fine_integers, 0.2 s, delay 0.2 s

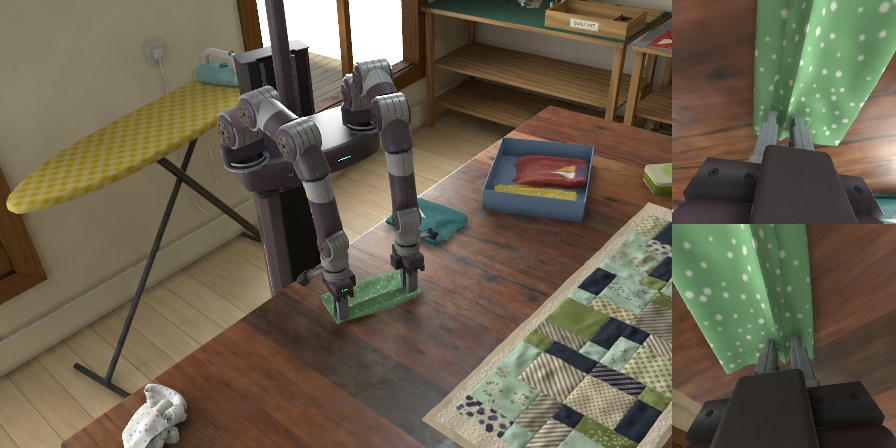R 442 -114 17, 1 0 -100, 100 -4 1, 20. L 448 97 17, 0 0 -100, -100 4 0, 21. Base. Camera 1683 -638 1214, -76 33 -56, 45 89 -9
44187,-11362,1691,22653,21688,85,2048,44770,9684,1666,-21691,22667,-43,2056,0,0,0

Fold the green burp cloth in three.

45005,-11402,1742,22661,21708,172,3449,45521,9636,1608,-21696,22672,-33,3452,18,-2,0
